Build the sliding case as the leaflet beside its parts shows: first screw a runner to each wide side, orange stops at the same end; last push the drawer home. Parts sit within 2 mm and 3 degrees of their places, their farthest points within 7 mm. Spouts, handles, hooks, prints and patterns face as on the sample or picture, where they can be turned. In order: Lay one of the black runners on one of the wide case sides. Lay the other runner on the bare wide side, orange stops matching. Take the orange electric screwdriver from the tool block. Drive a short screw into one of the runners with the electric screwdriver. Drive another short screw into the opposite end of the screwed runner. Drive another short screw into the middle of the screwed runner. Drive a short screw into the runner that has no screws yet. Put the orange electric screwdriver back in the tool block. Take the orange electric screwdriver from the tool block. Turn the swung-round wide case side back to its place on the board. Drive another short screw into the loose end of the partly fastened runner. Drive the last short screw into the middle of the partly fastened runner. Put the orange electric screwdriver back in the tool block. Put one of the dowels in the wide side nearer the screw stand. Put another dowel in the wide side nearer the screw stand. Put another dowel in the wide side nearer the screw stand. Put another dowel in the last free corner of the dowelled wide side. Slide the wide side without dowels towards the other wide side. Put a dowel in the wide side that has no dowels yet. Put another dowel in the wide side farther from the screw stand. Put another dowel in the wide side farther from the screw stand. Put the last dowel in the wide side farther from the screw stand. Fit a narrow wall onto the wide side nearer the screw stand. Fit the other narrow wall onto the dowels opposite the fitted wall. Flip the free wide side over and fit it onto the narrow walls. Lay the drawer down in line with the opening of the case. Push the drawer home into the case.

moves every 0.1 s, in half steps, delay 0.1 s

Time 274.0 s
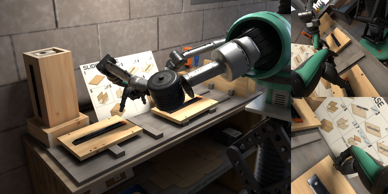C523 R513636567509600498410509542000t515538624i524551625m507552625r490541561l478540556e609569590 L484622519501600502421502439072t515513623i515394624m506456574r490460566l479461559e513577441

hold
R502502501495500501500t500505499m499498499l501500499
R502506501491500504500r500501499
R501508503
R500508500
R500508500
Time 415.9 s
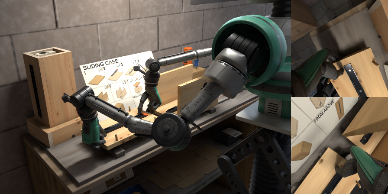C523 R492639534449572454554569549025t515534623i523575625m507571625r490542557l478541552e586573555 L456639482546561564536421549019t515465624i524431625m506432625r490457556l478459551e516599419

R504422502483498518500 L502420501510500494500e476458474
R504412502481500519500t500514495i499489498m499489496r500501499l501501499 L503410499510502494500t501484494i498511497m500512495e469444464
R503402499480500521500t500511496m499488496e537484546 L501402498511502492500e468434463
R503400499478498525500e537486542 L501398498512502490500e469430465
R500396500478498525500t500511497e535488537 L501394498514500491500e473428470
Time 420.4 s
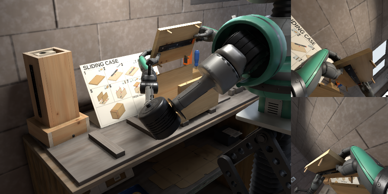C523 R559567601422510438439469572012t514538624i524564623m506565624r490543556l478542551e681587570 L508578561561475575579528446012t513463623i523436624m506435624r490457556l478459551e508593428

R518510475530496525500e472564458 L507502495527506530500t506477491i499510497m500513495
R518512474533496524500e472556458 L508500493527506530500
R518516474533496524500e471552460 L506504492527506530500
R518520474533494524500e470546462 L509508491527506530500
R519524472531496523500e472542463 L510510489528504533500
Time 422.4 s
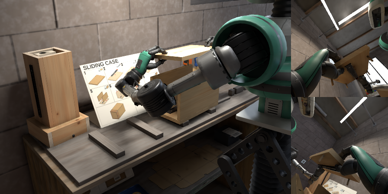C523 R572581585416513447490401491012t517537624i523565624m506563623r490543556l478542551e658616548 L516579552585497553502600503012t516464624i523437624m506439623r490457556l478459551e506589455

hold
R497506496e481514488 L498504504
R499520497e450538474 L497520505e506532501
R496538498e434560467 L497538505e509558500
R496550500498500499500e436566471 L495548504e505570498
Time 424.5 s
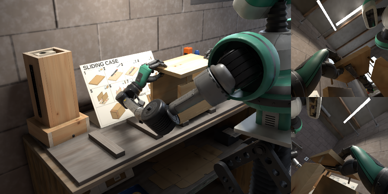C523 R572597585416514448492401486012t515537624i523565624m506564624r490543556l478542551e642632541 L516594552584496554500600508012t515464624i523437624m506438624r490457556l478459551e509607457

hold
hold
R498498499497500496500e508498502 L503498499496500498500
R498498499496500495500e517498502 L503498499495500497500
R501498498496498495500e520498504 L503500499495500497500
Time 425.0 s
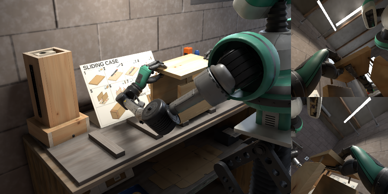C523 R572597585416515448491401486012t514538624i523565624m506564624r490543556l478542551e643632542 L516595552584496554501600507012t515464624i523437624m506438624r490457556l478459551e509607458

R501500498495498497500e520498504 L503500499495500497500
R499498497496500498500
hold
R499498497
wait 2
R499502497 L502500501
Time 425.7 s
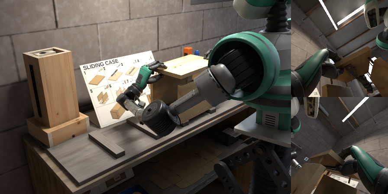C523 R572597585416514447490401489012t514538624i523565624m506564624r490543556l478542551e647631542 L516595552584496554502600505012t515464624i523437624m506438624r490457556l478459551e509607457

R499504497 L502500501497500501500
R499504497 L502502501
R499504497 L502502501
R499504497 L502504501
R500506500 L502504501
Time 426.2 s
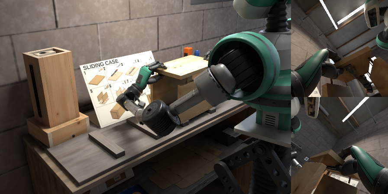C523 R572598584416514447490401489012t514538624i523565624m506564624r490543556l478542551e647631542 L516596552584496554502600504012t514464624i523437624m506438624r490457556l478459551e509607457

R500506500 L502506501
R499504497 L502506501
R499504497
L503502499
hold
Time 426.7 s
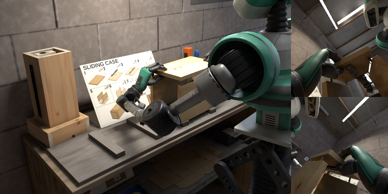C523 R573599584416514447490401490012t514538623i523565624m506564624r490543556l478542551e647631542 L516597552584496554502600504012t514464624i523437624m506437624r490457556l478459551e510608457

hold
hold
R499506497t502532483i499488496m500487496 L502506501t504466483i499513496m500513495
R500514500t502534482i499487496m500486495 L502514501t504464481i499514495m500514494
R500522500t502535481i498486496m500484495 L502522501t504463480i498515495m499515494
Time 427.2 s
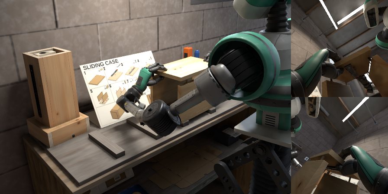C523 R573600584416514447490401490011t514539623i523565624m506565624r490543556l478542551e647631542 L516598552584496554502600504011t514463624i523437624m506437624r490457556l478459551e510608457

R500524500i498485495 L502528501i498516494m499516493
R500526500 L504530502
R498524499m499482493 L503530504
R498524499 L502530501
R498526499t502531482i498482494 L502530501t504466481i498519493m499519492
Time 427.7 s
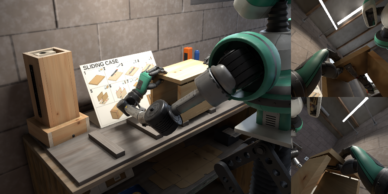C523 R573604585416513447491401490011t514541623i523568625m506567625r490543556l478542551e646632541 L516602552584495555502600505011t515461623i524435625m506435625r490457557l478459551e511608460

R498526499 L504530502
R498526499t502530484m499479492 L504530502t505467481i497520493m499520491
R498524499500500496500t506531482i499481495m499479491 L504530502
R496524498 L504530502
R496524498 L504528502
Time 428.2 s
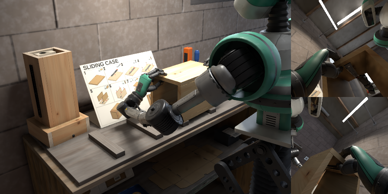C523 R573607585416512447492401490011t514544622i523570625m506570625r490543556l478542551e646632541 L516605552583495555502600506011t515458622i523432625m507432625r490457557l478459551e512609461

R496522498 L504526502
R496522498 L504526502
L505526503
R495522497
hold
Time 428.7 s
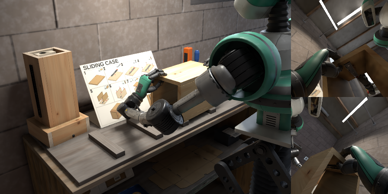C523 R573607585416512447492401490011t515546621i524573626m506572626r490543556l478542551e646632541 L516606552583494555503600506011t515454621i524429626m507429626r490457557l478459551e512609462

hold
R495510497t504521489i498482496m500480494 L506516501496502503500t503479489i498520495m498520493
R495500497t501507497i499494499m500493499e516498504 L506508501t501493497i499507499m499507498
R495492497t500500499i500501500m500501500e518498505 L506498501t500501500i500499500m501500500
R496486495t500500499i500502500 L506492501i500498500m501499500
R497484496t500500499i500503500m500503500 L506488501t500501500i500498500m501498500
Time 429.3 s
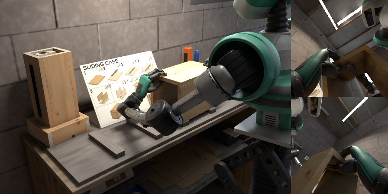C523 R573607585416513447490401490014t515544622i523573626m506572626r490543556l478542551e648632541 L516605552584495555503600505013t515456622i523428626m507428626r490457556l478459551e512609461

R503484499t500501499i500504500m500503500 L504486500t500501499i500497500m500497500r500500501
R505488503t500497499i500506500m500506500r500499501l500499501 L501488498t501506500i500495500m500495500r500501502l500501501
R510492507t500489500i500503500m500503500r500500503 L495492493t501519500i500491499m499491499l501502503
R520496517t500487500i500499500m500500499r500499505l501498505 L483496482t501528500i500488499m499488499r500502506l500502505
R531500528t500487500i500496500m500497500r500497505l500499503 L472500472t501531500i500485499m499485499r500501504
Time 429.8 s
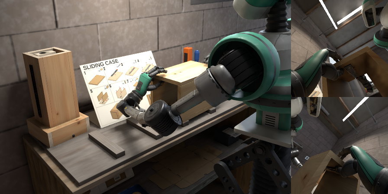C523 R573604585416514447489401490030t515533624i524578626m506577626r490543556l478542551e648631542 L516603552584496554502600504027t515465623i524423626m507424626r490458557l478459552e511609459

R538502536t500494501i500495500m500496500r500498505l500498506 L462502464t500522501i500484500m500484500l500500502
R539494537501500498500t500499501i500495500m500495500r500499504l500499504 L460496461t500516501i500484500m500483500r500500502l501500502
R525458525509500491500l501499504 L476466472499500502500m500489500l501501502
R508420506519500485500i500498500r500500502 L499438484494498506500i500497500m500496500r500500502l500500502
R493398496526502480500t500501500l500500501e523472551 L521444482487496516500i500503500m500502500r500500502l500500502
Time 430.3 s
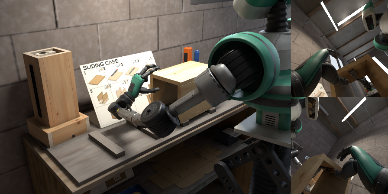C523 R581601593417517448487402488036t515521624i524572626m506572625r490541564l479539558e651629548 L508600544584497554501600504091t515503624i524397625m507398626r490459563l479461557e508607453

R477396492528502476500r500500501e519462562 L533470472481494524500i500504500m500504500r500500502
R449410489529502475500 L537492468477494526500i500503500r500500502
R424428485529502475500 L538504470476494528500
R405450484528502476500 L538510470476494528500
R394466482527504478500 L538508470476494528500
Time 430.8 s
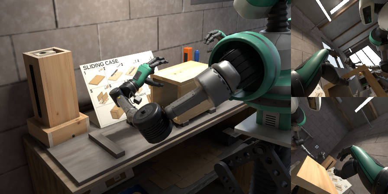C523 R574580592422544455469411466035t515522625i524572626m506571625r490541566l478539559e653619564 L514593538580519557484598489088t515504624i524401625m507401626r490459565l478461559e502600434

R388474481527504478500 L538508470476492528500
R386474480527502478500 L540506471476492528500
R384474480527502478500 L541506470478494529500
R384474480526502480500 L538506470477494531500
R384476480528502481500 L538508470475494530500
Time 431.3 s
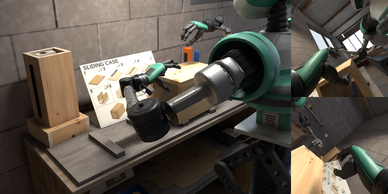C523 R547572588434569470452431446035t515522625i524572626m506571625r490541566l478539559e637604579 L524597531567551554462586467088t515504624i524401626m507402626r490459566l478461559e500588418

R387476479529504479500 L540506471476494528500
R391478479526504480500 L542506472476494528500
R402480480524502481500 L541506474476494528500
R416484483520502483500 L538506475478494525500
R432486487517502489500 L534506478481494524500
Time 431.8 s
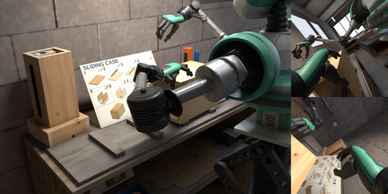C523 R517566584450586492439458433035t515522625i524572626m506571625r490541566l478539559e614585583 L535600523546579541443561445088t515504624i524401626m507402626r490459566l478461559e501576408

R460492490510500494500 L530506482484496521500
R485498494 L524504485487496516500
L514502491491498509500
hold
hold
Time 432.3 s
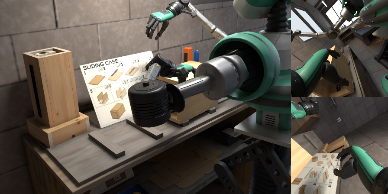C523 R508564582455589499436467430035t515522625i524572626m506571625r490541566l478539559e606577581 L541602518531590531437544436088t515504624i524401626m507402626r490459566l478461559e501571406

L500500500
hold
hold
L503498499
hold
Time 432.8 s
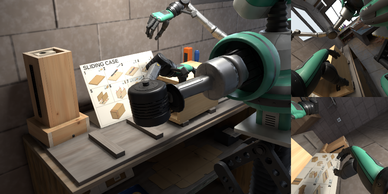C523 R508564582455589499437467430035t515522625i524572626m506571625r490541566l478539559e606577581 L541602518531590531437544436088t515504624i524401626m507402626r490459566l478461559e501571406

hold
L500500500
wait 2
R500492500 L503494499
R501478498e490486488 L503480499502500501500e503488499
R501460498502500501500e486472479 L501462498e505478498
R501452498e487462477 L501454498e506470501
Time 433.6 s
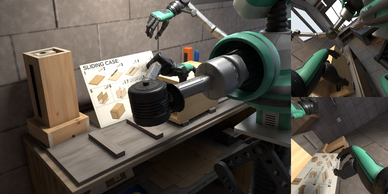C523 R508562582455589499437467430035t515522625i524572626m506571625r490541566l478539559e605576580 L542600518530590531437544436088t515504624i524401626m507402626r490459566l478461559e501570406

R502464501e491466479 L501462498e505474503
R501478503e491478482 L499476502e504482502
R498494504e493492487 L499492502498500499500e503496504
L499502502
R497502501
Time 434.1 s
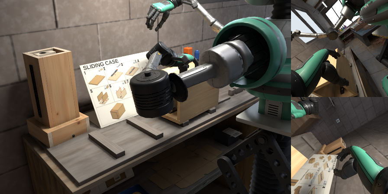C523 R508554582454589499437467430035t515522625i524572626m506571625r490541566l478539559e602569575 L542592518530590532437544436088t515504624i524401626m507402626r490459566l478461559e503565406

hold
hold
B500501500
B501505501
R500498500498500499500 B503513501
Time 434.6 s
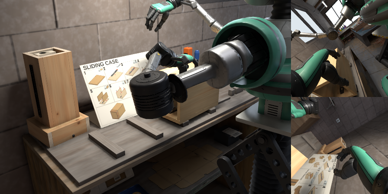C523 R507555582455589499437467430035t515522625i524572626m506571625r490541566l478539559e602569575 L541592518531590531437544436088t515504624i524401626m507402626r490459566l478461559e503566406

B505522502
B506530503
B507536504
B509543505
B510549506
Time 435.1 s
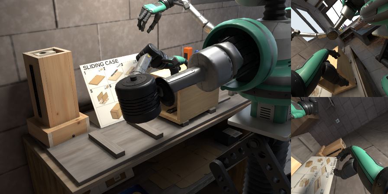C523 R498554576455589498437467430035t515522625i524572626m506571625r490541566l478539559e591569568 L533592512530590531437543435088t515504624i524401626m507402626r490459566l478461559e493566398

B511554506
B512559506
R497500496 B513563507
B513566507
B513567507
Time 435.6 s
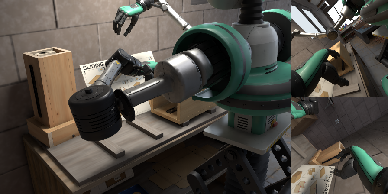C523 R470554556455589497439467428035t515522625i524572626m506571625r490541566l478539559e564569552 L506592493530590532439544434088t515504624i524401626m507402626r490459566l478461559e470566379

B513568507
B514568508
B514567508
B513565507
B512562507
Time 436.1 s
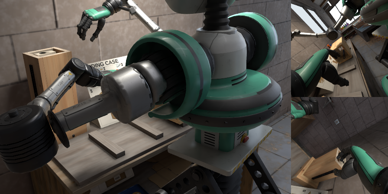C523 R441554534455589496441467427035t515522625i524572626m506571625r490541566l478539559e532569530 L478592471529590533441544432088t515504624i524401626m507402626r490459566l478461559e443565355

B512558506
B511553506
B510548505
B508542505
B507535504
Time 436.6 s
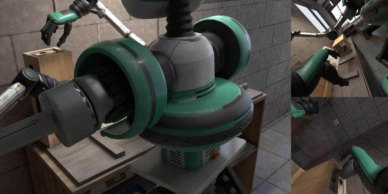C523 R411555510455589495442467425035t515522625i524572626m506571625r490541566l478539559e506569512 L450592449528590534442544431088t515504624i524401626m507402626r490459566l478461559e420566335

B506527503
B504520502
B502512501
hold
hold
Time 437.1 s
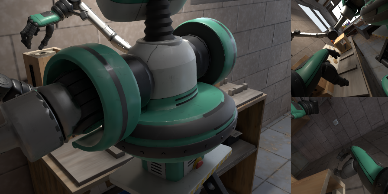C523 R399555501456589495443467425035t515522625i524572626m506571625r490541566l478539559e494569503 L439592440528590534443544430088t515504624i524401626m507402626r490459566l478461559e411566325

hold
hold
hold
hold
hold
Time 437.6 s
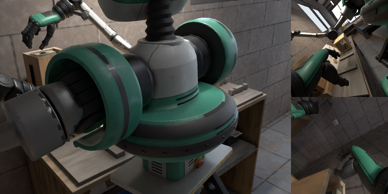C523 R400554501455589494443467425035t515522625i524572626m506571625r490541566l478539559e494569503 L439592440528590534443544430088t515504624i524401626m507402626r490459566l478461559e411566326

hold
hold
R491508518501500506500e506496506
R479518536505498510500e510490511
R471524548507498514500e505490508
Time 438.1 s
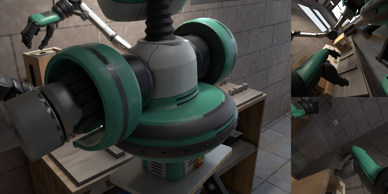C523 R399555502454589495444466424034t515522625i524572626m506571625r490541566l479539559e495569503 L439592440528590534443544430088t515504624i524401626m507402626r490459566l478461559e411565325

R470526550506498516500
R474522543506500513500
R481514533505500510500
R491506518
hold
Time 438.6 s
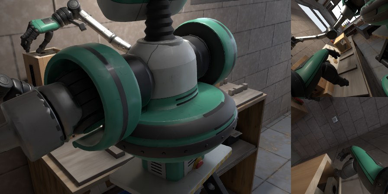C523 R392561514444583498449464422034t515522625i524572626m506571625r490541566l479539559e494567504 L439592440528590534443544430088t515504624i524401626m507402626r490459566l478461559e411566325

R500500500
hold
R500502500
R498516499
R498532499
R497542501
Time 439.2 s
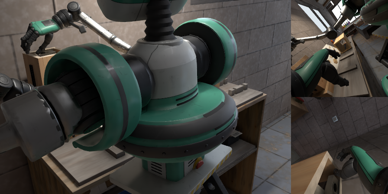C523 R391563514444583499449464422034t515522625i524572626m506571625r490541566l479539559e494567504 L439592440528590534443544430088t515504624i524401626m507402626r490459566l478461559e411566325

R500544500
R500540500
R502534501
R502518501
hold
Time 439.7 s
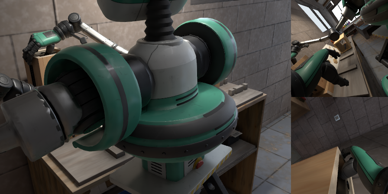C523 R391574515444583499449464422034t515522625i524572626m506571625r490541566l479539559e496573503 L439592440528590534443544430088t515504624i524401626m507402626r490459566l478461559e411566325

hold
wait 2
R500500500t500503500i500496500m500497500
Rt500505500i500494500m500495500
Rt500505500i500494500
Rt500505500i500494500m500495500
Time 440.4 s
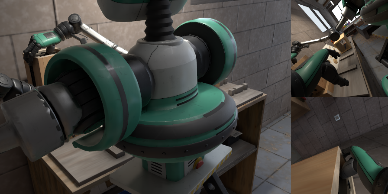C523 R391574515444583499449464422029t515525625i524568626m506569625r490541566l479539559e496574503 L439592440528590534443544430088t515504624i524401626m507402626r490459566l478461559e411566325

Rt500505500i500499500m500495500
Rt500505500m500495500
R502500501t500504500m500499500
Rt500501500i500498500m500499500
Rt501514495i499490497m500492496r500500499l500500499
Rt503528488i498483494m499484492r500500497l501500497
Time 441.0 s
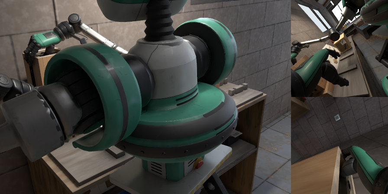C523 R391574514444583499449464422019t515531625i524566626m506565626r490541566l479539559e496574503 L439592440528590534443544430088t515504624i524401626m507402626r490459566l478461559e411566325

Rt505537481i497479492m499479490
Rm499480490r500500497l501501497
Rr500500497l501501497
hold
Rr499500497l500500498
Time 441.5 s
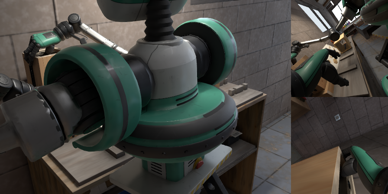C523 R391574514444583499449465422013t515535623i523563625m505563625r491541561l479540555e496574503 L439592440528590534443544430088t515504624i524401626m507402626r490459566l478461559e411566325

R502498504498498503500
R508496510497498505500t505534483r500501497l500500498
R517492518493498507500
R528486527489498510500
R535484537487498513500m500480490r499501498l500501499
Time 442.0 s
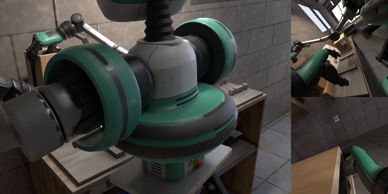C523 R393572516442581496451461422014t515535623i523563625m505563625r490541558l479540552e497574503 L439592440528590534443544430088t515504624i524401626m507402626r490459566l478461559e411566325

R543480547486498515500
R551476554483500515500
R553472558479500517500
R551464554481498519500r500501499l500501499
R538446537486498515500
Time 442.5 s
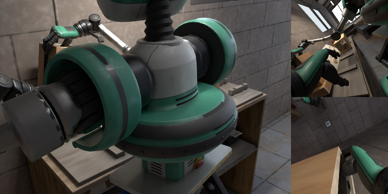C523 R404567529432572485457444429013t515534624i523563625m505562625r490542556l478541551e503577507 L439592440528590534443544430088t515504624i524401626m507402626r490459566l478461559e411566325

R526430519490500508500
R514428504494500506500t504537481i498484494m500483491
R510446499
R507468497
hold
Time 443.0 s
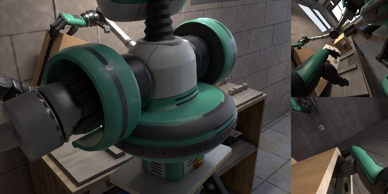C523 R409554533428567480460438433013t516532624i524561625m507560624r490543555l478542551e504572510 L439592440528590534443544430088t515504624i524401626m507402626r490459566l478461559e411566325

hold
hold
hold
hold
hold
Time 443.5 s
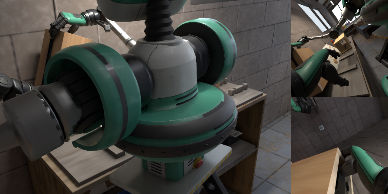C523 R409553533428567480460438432013t516532624i524560625m508560625r490543555l478542551e504571510 L439592441528590534443544430088t515504624i524401626m507402626r490459566l478461559e411566325

R503492495
hold
hold
R505494496
R514494490497500501500
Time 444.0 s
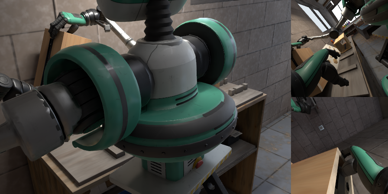C523 R409553533428567480460438432013t516532624i524560625m508561625r490543555l478542551e504572510 L439592441528590534443544430088t515504624i524401626m507402626r490459566l478461559e411566325

R523494484496500499500
R534494477494498498500
R540494471492498497500e531534504
R550494463491498496500
R558496459488496492500t505538480i497486494
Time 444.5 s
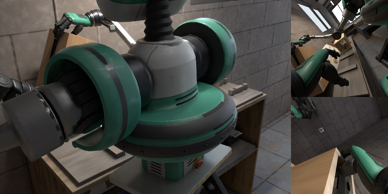C523 R416553527430567477459436435013t515532624i524560625m508561625r490543555l478542551e509578510 L439592441528590534443544430088t515504624i524401626m507402626r490459566l478461559e411566325

R563494455485494490500
R565494452483494489500
R563494450482492488500
R563494450481490485500
R561494454481490485500
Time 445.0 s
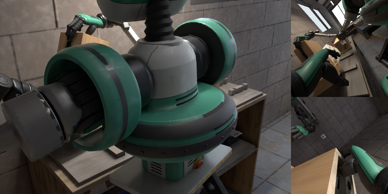C523 R432553515437570465456431442013t514532624i523560625m508561625r490543555l478542550e519588509 L439592440528590534443544430088t515504624i524401626m507402626r490459566l478461559e411566325

R559496457482492488500
R555496459483494489500
R551496462485494490500
R543494466487494491500t510538480i498487495m497481490
R538494470487494491500
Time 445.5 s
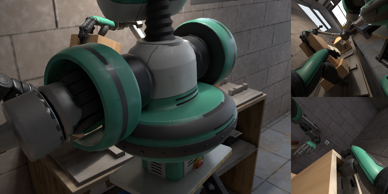C523 R446553504447570452452429449013t511533624i523559624m508562625r490543555l478542550e527595507 L439592440528590534443544430088t515504624i524401626m507402626r490459566l478461559e411566325

R534494474488496492500
R529496478490496493500
R525496480492496495500
R520496484
R512494493497498498500t512538480
